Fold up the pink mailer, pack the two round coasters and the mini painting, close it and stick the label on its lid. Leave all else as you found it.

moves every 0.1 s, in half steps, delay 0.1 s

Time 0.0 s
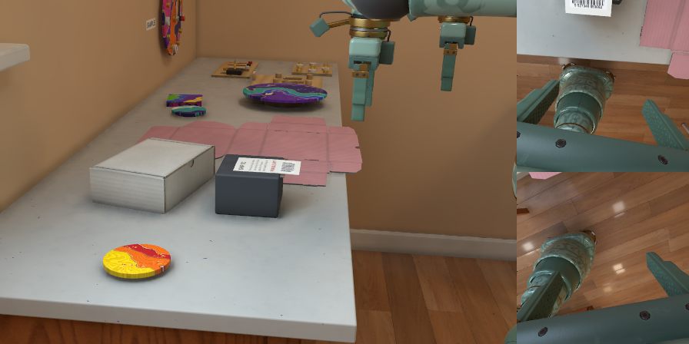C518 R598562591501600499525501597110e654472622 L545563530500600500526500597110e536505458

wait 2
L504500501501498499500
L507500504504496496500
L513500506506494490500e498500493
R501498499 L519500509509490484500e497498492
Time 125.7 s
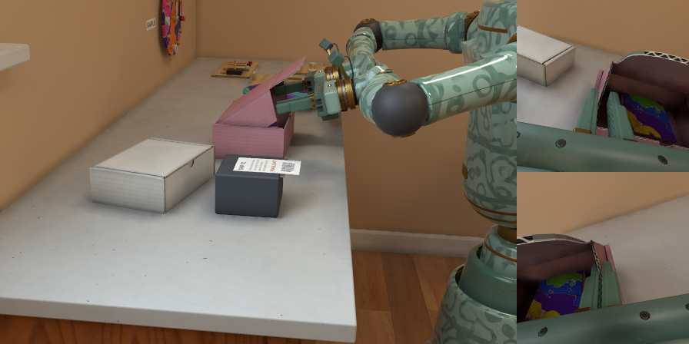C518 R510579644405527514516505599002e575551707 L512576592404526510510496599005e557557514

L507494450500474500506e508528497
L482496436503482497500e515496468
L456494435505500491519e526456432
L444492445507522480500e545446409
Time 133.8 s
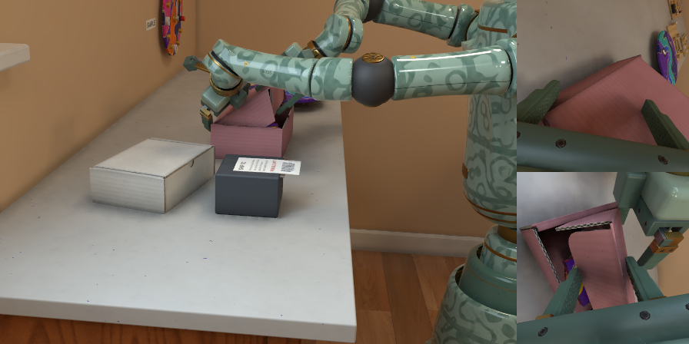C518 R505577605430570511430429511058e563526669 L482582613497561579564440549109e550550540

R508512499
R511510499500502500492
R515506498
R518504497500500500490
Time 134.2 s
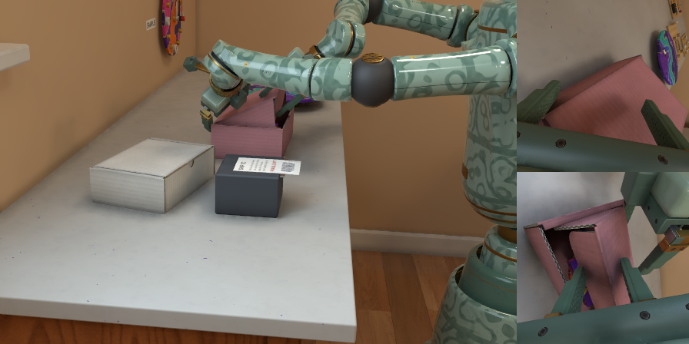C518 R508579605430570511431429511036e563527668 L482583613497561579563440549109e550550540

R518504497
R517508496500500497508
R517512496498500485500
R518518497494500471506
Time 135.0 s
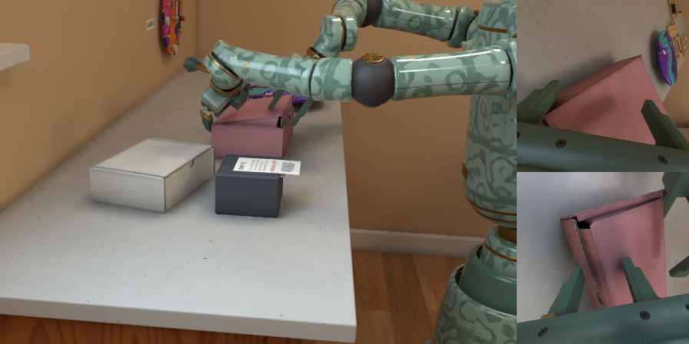C518 R514587604457590506411457514051e563530669 L482583613497561579563440549109e550550540

R506524500496500478500
R503520500498500487500
R501512501
hold
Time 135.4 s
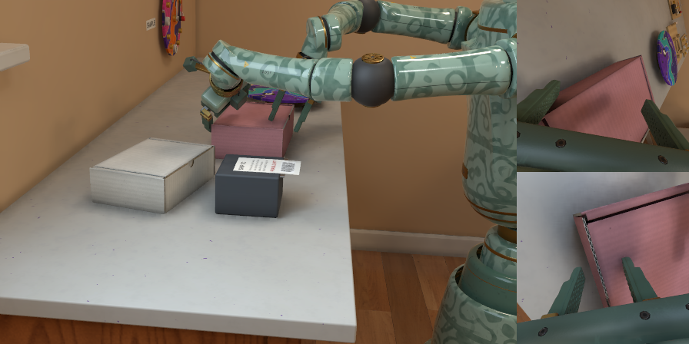C518 R514590604465594505407465515051e562533668 L482583613497561579563440549109e550550540

hold
R504470514 L501476463
R506440529499502499487 L503454428497500503493
R504434546494514500500 L508452406488502516500e514490411
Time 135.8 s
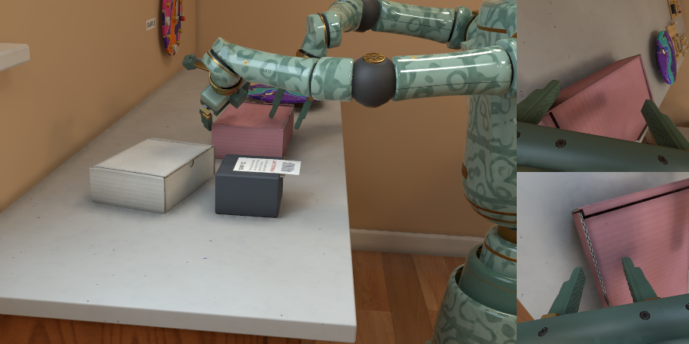C518 R515583608466594504408465516038e563529671 L482577603496562578565442550109e550549533

R498450562492526501480 L518468404478504528484e525492396
R491468583489532501500 L526484401468506539500
R486478594489532501488 L535490397462506546475
R485482602489532501500 L539494396460506548500
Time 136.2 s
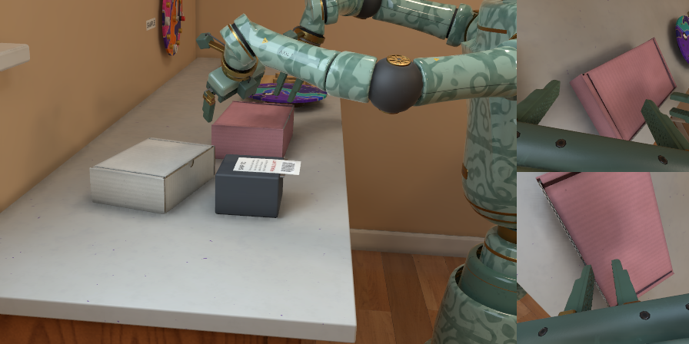C518 R513576626466594505414467540013e567524685 L487573581476575562579478557084e557547509

R485484604487532502487 L540496394460506548484
R484486603487534502500 L540496394460508548500
R485486596490530502500 L540494394460508548491
R492490560494518500500 L540492394460506548500
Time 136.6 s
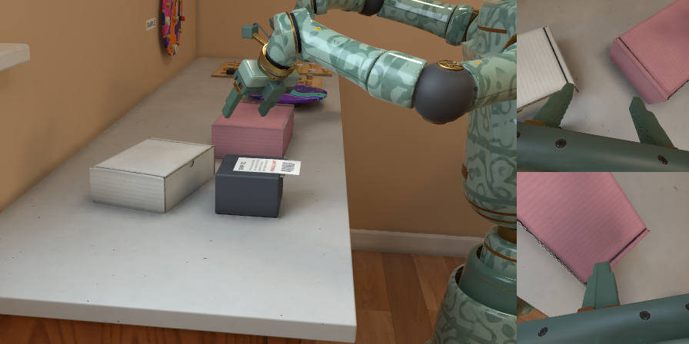C518 R510573647465594504426470561000e573524701 L495572558450576542581524553066e572545489

L540492394459506549491
R500498500 L540490394459506549500
L539488396460506548491
L539486398460506548500
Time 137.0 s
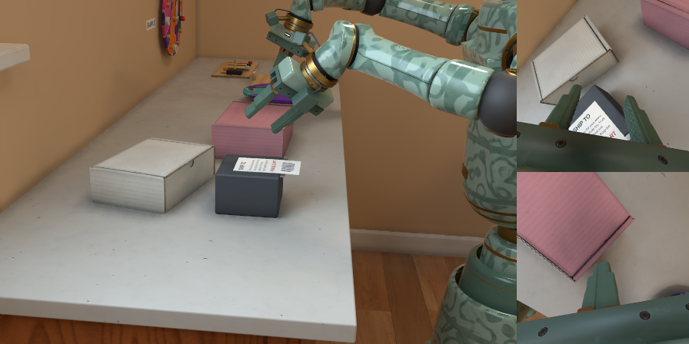C518 R509573648466594504427470561000e574524702 L502570538428564525568561539048e593545474

L542486398460506548491
L542486398460506548500
R503500500500502500500 L541482400460504548492
L540482407462504546500e607476491
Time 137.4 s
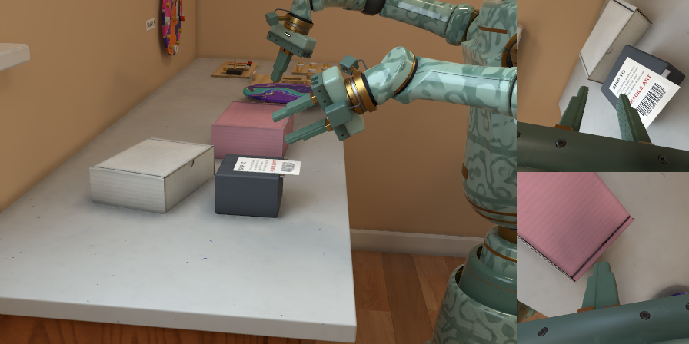C518 R510573648466594504427470562000e574524702 L510567516409540513541590515031e619539466

L539482414464506543500e598492498
L529488440475506531500
L515496474
hold
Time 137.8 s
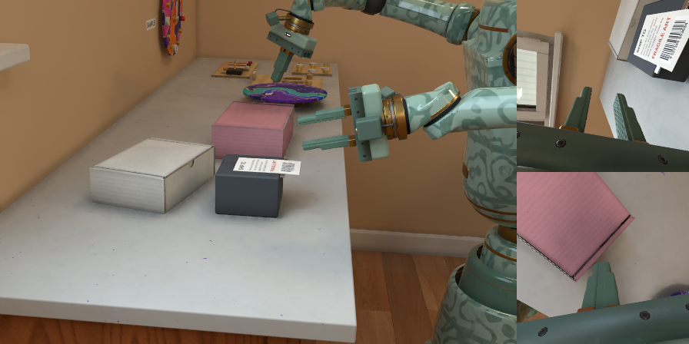C518 R510573648466594505427470562000e574524702 L516566503403521511521598498031e634539466

hold
hold
L500498500 B498496500
R500498500 B492488501
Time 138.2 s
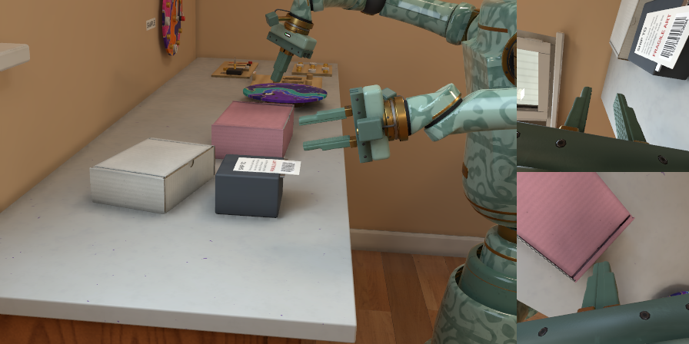C518 R510573648466594505427470562000e574524703 L516566503403521511521598498031e634539467

B485477501
B479468502
B477463502
B477464502
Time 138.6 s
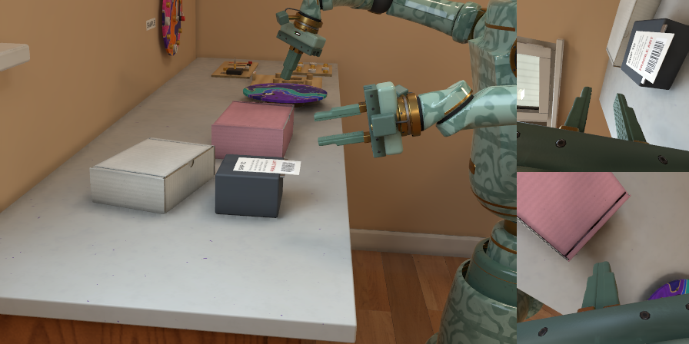C518 R520573661466594504427470561000e583524714 L528565516403521511521598498031e644539478

B480469502
B485477501
B493489500
hold
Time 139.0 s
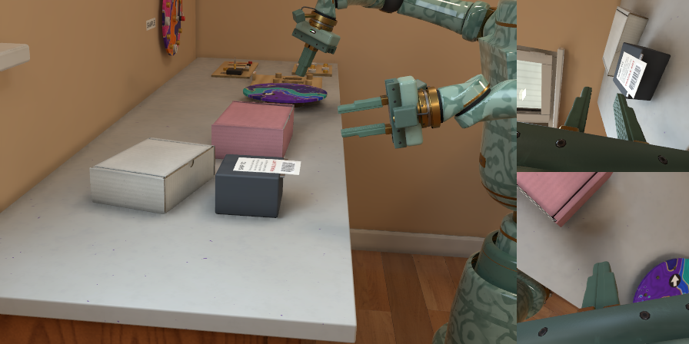C518 R527573668466594504427470561000e590524723 L534565524403521510520598498031e652539487

hold
hold
L503496503
hold
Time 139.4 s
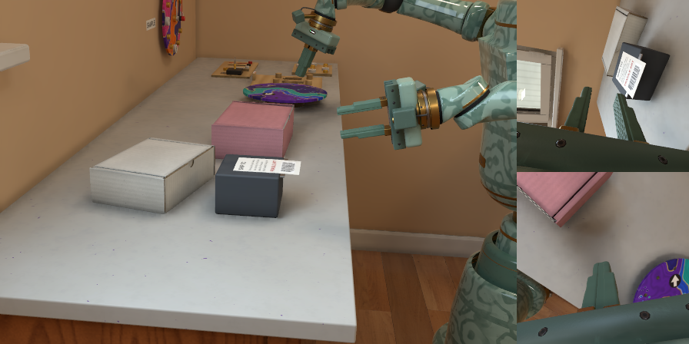C518 R526573668466594504427470561000e590524723 L534565523403521510521598498031e651539487

hold
hold
hold
L493520502
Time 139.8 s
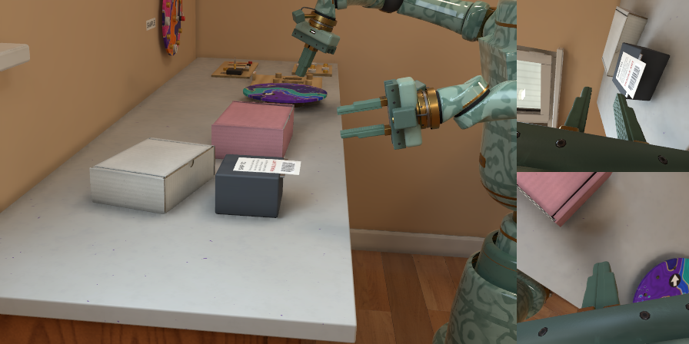C518 R526573668466594504427470561000e590524723 L533566523403521510521598498031e651539487

L483544504
L478554504
L479552503
L480550504
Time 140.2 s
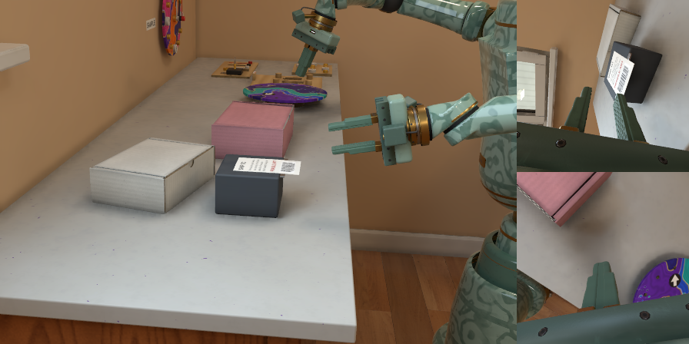C518 R526573668466594504427471561000e590524723 L529576524403521510521598498031e644542487

L483548504
L489530504
L497510500
hold
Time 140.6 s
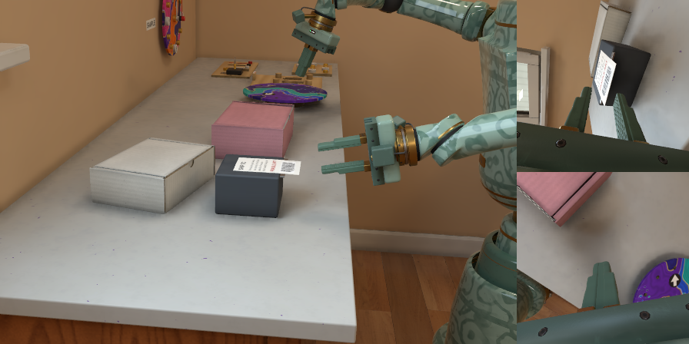C518 R526573668466594504427471561000e590524723 L526582524403521510521598498031e639543487

hold
hold
hold
L495498493500508503500
L491496486500518503500
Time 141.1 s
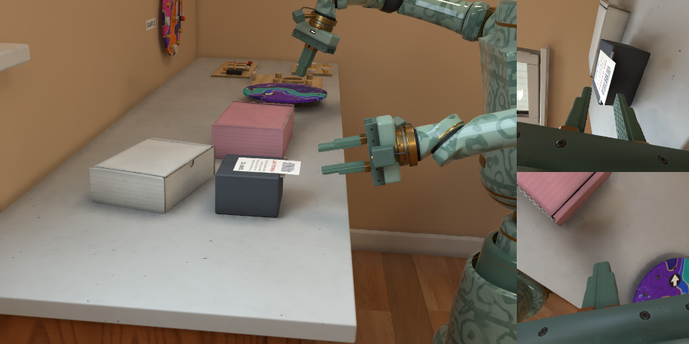C518 R526573668466594504427471561000e590524723 L526582524403520512520598497031e639543487

L490498484500524500500
L492498485500522500500
L498502490500512500500
L500500497
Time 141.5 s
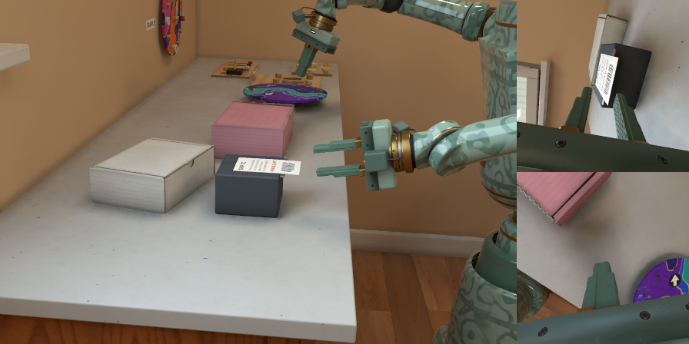C518 R526573668466594504427470561000e590524723 L524582521405520526519598495031e641544487

hold
hold
L492502509500490500500
L483506517499480499500
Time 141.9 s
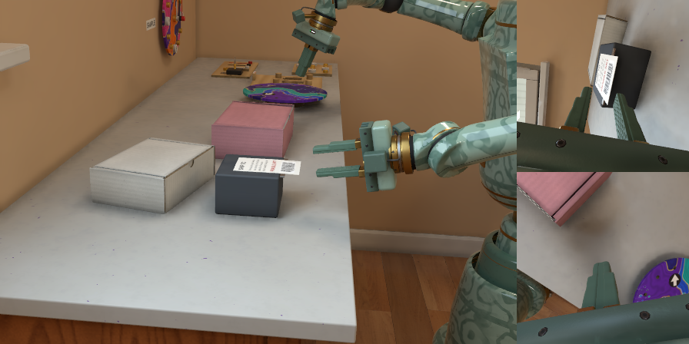C518 R526573667466594504427470561000e590524723 L523583522404520521519598496031e639544487

L478514518497478497500
L475514513499482499500
L471512509500488500500
L465508506
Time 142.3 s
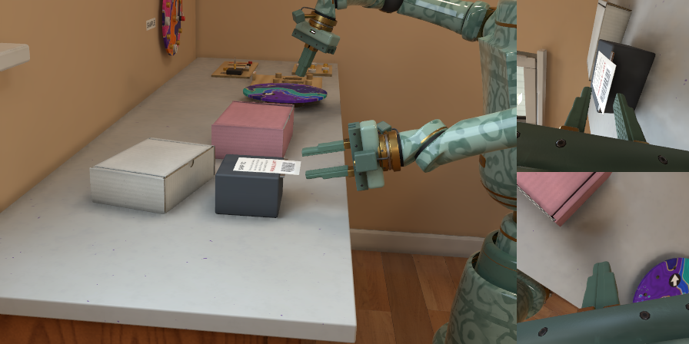C518 R526573668466594504427470561000e590524723 L518585524403521511521598497031e630544488

L475504504
hold
hold
L501498499500500500469
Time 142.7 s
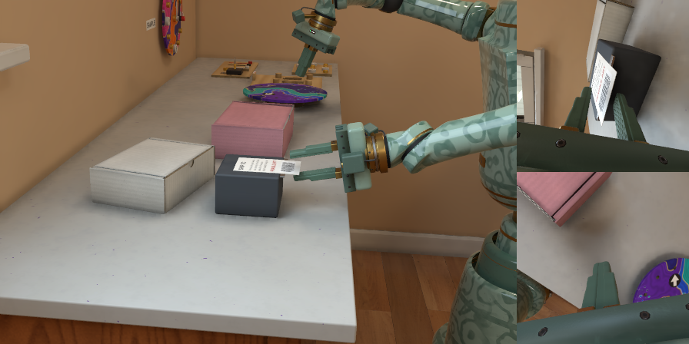C518 R526573668466594504427470561000e590524723 L515586525403521510521598497031e627545489

L500500500
hold
hold
hold
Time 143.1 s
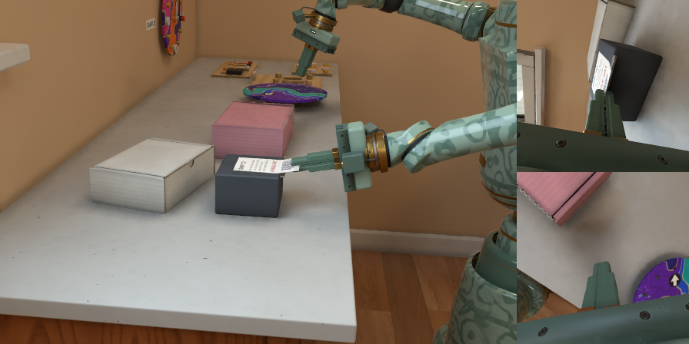C518 R526573668466594504427470561000e590524723 L514586525403520510520598498000e627545489

hold
R527502521495522493510 L503498500
R554504542491544486512 L506492500
R567504551489552485500 L511484499
R568502550488554484518 L518474500
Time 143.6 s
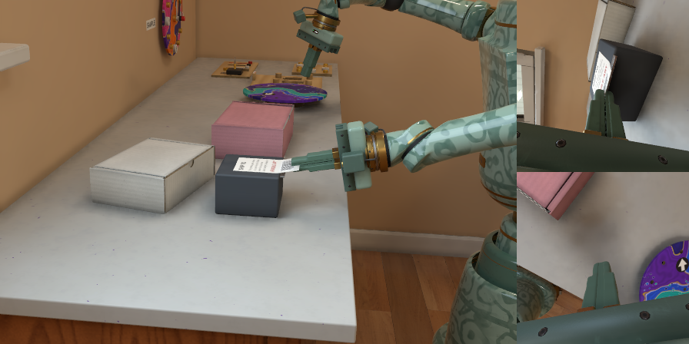C518 R533574673473596506439478576000e594521728 L515585525403521510521598498000e628544489

R567502548488554484500 L526464504
R565504550489554482524 L533456511500502500500
R568504550489554482500 L529458528500510500500
R567504548489554482506 L516464549500522500500
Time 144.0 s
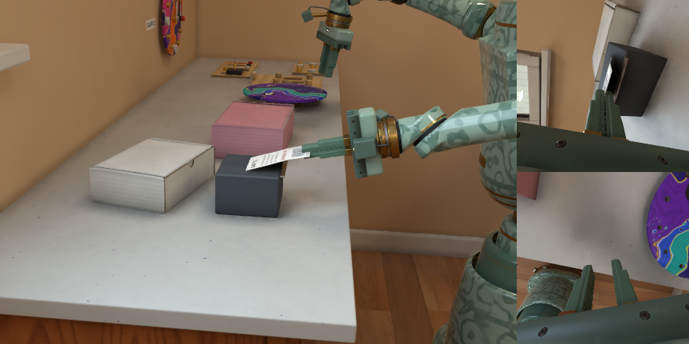C518 R549575685488599506477492597024e603518737 L521576528403521513521598497000e636543487

R565504547487554481500 L500478572499536499500
R561504543489550482500 L493488590499546499500
R540502527494532489500 L487492603500550500500
L483494607501552499500
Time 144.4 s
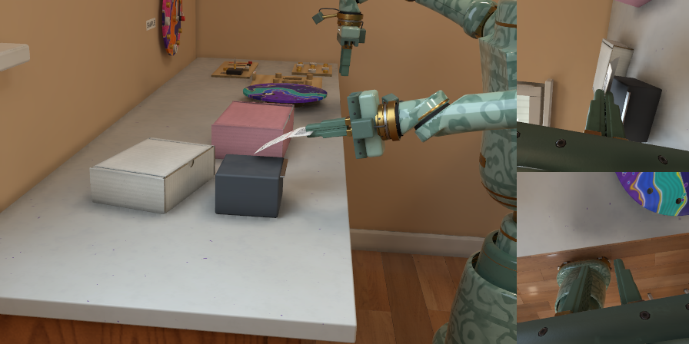C518 R560576693499600500508500600030e612517745 L521573543410522537520598491000e630543488

L481498609500552497500
R500500500 L483498610499552499500
L484496609499552499500
L487496608499552499500
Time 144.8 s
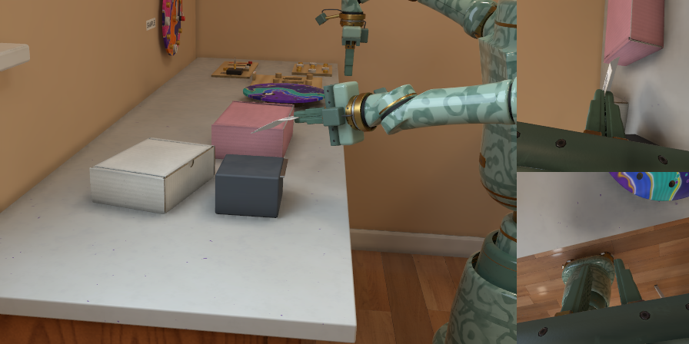C518 R561576693500600500510500599030e612517745 L517572570434523572515597482000e614544493

L487496606500550500500e408498547
L488496604500550500500
L488494604499550499500
L488496604499552499500
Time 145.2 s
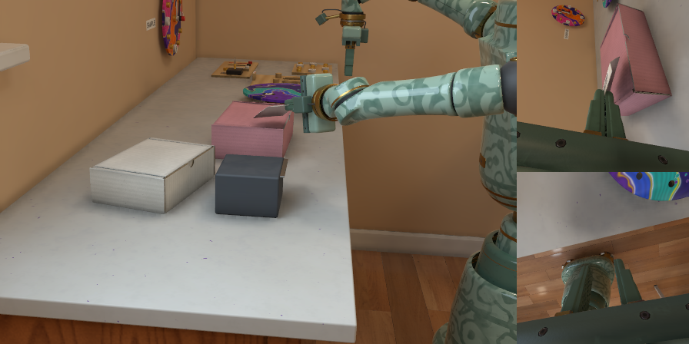C518 R561576693500600500510500599030e612517745 L515572589461523589508597478000e594543505

L489496603499552499500
L491498601500550497500
L489498600500550497500
L490498593499546499500
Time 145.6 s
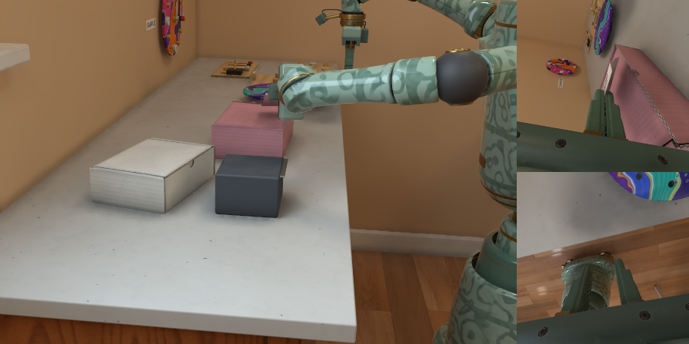C518 R561576693500600500510500599030e612517745 L512571611498524597501597476000e575545530

L494496558500528500500
L498496520500510500500
L501496499
hold
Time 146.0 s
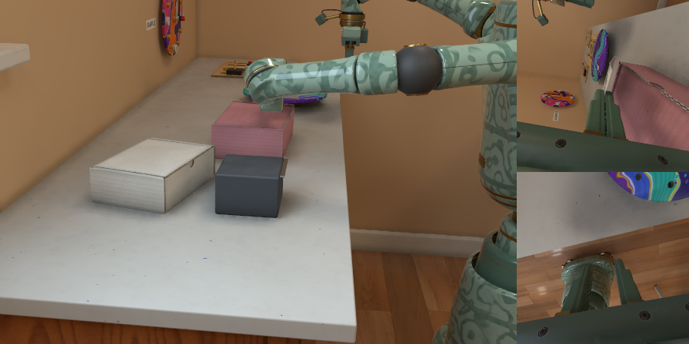C518 R561576693500600500510500599030e612517745 L511571622516525596496597476000e570546543

hold
B502503500
B507509501
B511515502
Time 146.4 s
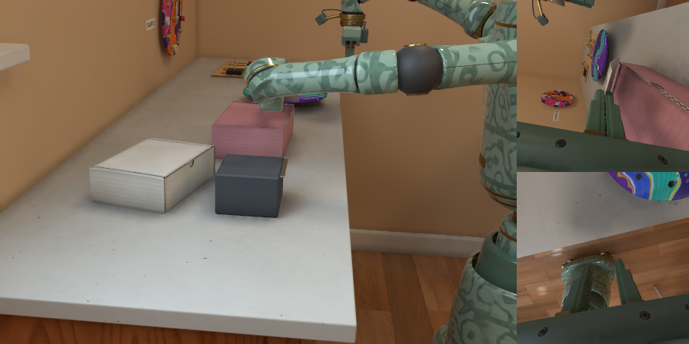C518 R560576693500600500510500599030e610517744 L511571621515525596496597475000e568546541

B514520502
B517523502
B518524502
B518523502
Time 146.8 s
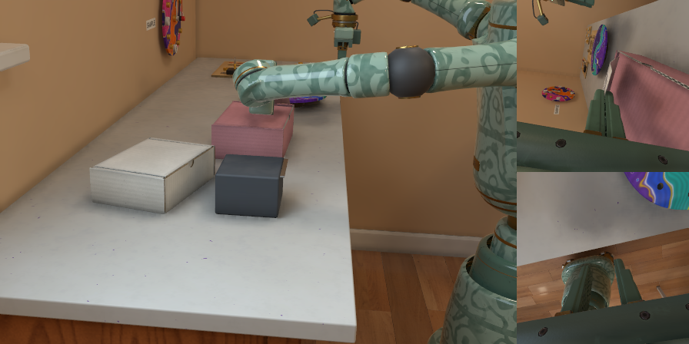C518 R552576684500600500509500600030e602517734 L504571612515525596496597476000e561545532

B516521502
B513518502
B509513501
B504506501
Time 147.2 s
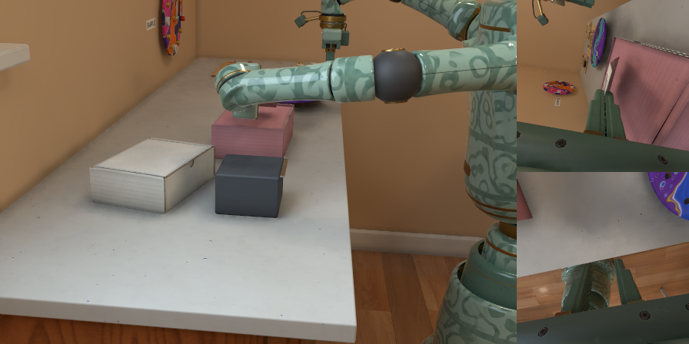C518 R545576675500600500509500600030e595517727 L496571603514525596497597476000e555546524

hold
hold
hold
hold
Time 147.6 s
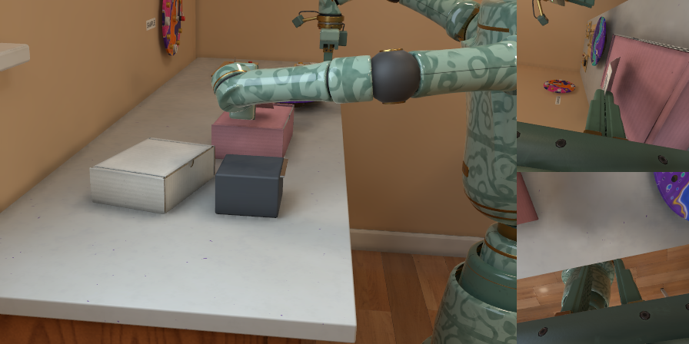C518 R544576674500600500509500600030e595517727 L496571602514525596497597475000e555545524

hold
hold
R480498480497480503496 L506500524
R458500460493458507493 L508504542501500501500
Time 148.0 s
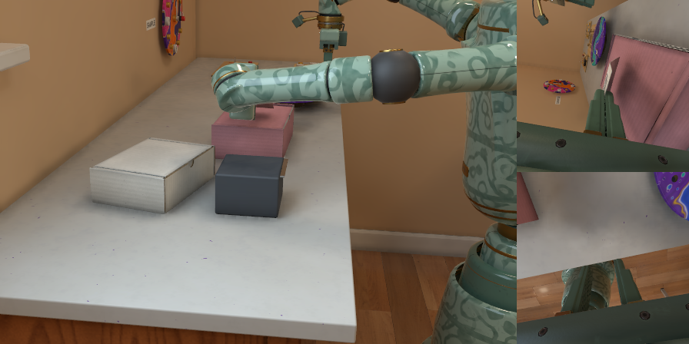C518 R543576673499600499503501600026e593517726 L496571604514525596497597476000e555546524

R449500452492450509500 L503504532
R450500453494450510496 L501500511
R450498453494450510500
R450498451492450509496
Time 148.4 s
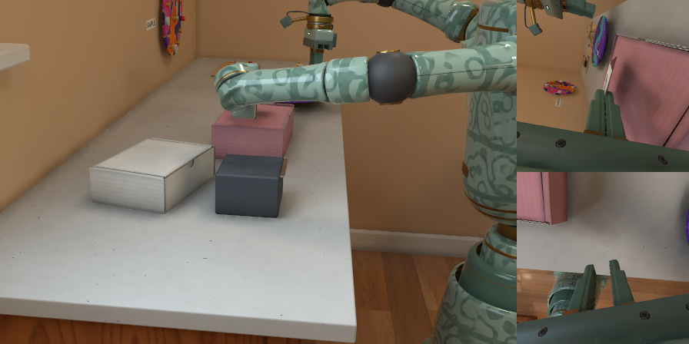C518 R531576663494600493466505594019e585521719 L497571608514524596496597476000e555546526

R449500452491450510500
R452500452492450512496
R452498452492448512500
R452498452494448510500
